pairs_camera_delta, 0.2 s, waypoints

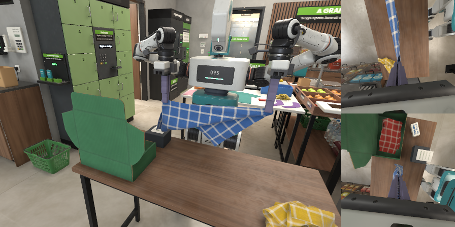R -22 -62 808, -2 93 37, 40 -33 86, 3. L 348 -17 654, -5 96 29, 40 -24 88, 2. Base. Camera 558, 2 -93 -36

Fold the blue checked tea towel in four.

R: position x=-3 y=+0 z=+1 rotation rx=+0.1 ry=+0.0 rz=+0.3 grip=+3 | L: position x=+1 y=+0 z=+0 rotation rx=-0.1 ry=+0.1 rz=-0.3 grip=+2 | base forward=+0 left=+0 turn_left=+0.0
